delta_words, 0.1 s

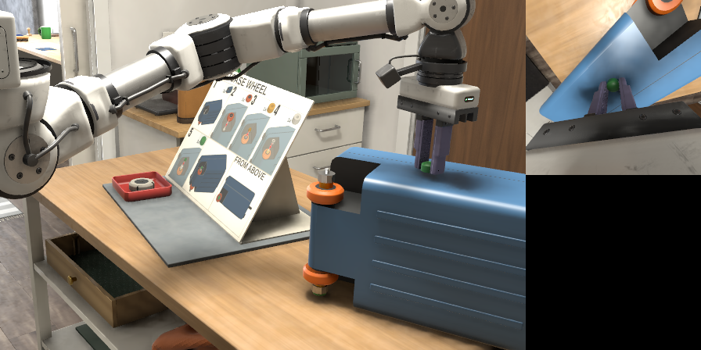R 254 278 893, 0 100 0, -53 0 85, 21. Camera 519, 1 32 95, 100 -2 0

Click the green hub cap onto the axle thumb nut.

R left 33 up 4 away 6 tipaway 0 close 21
